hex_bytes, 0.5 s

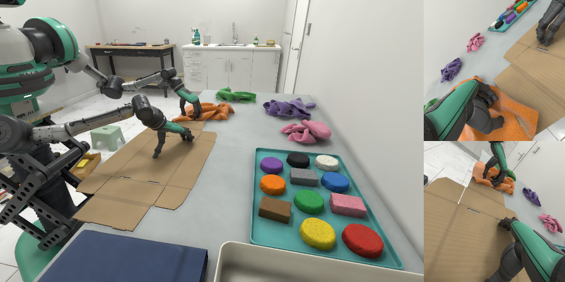R -151 407 698, 2 100 0, 59 -1 81, 96, tips 14 -31 112, 21 122 113, 3 126 111, -13 125 109, -29 119 90. L -106 393 983, 0 100 0, -94 0 34, 33, tips 15 -21 125, 21 -72 126, 4 -68 125, -12 -68 122, -28 -67 109. Base. Camera 1228, 0 47 88, 100 0 0

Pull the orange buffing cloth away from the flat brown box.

8008008008008008000007FF7E77F37FF80E7F7800800800800800800800800800800800800800800800D897F57A18037FF86D8018008628018008658017FE865801800800800
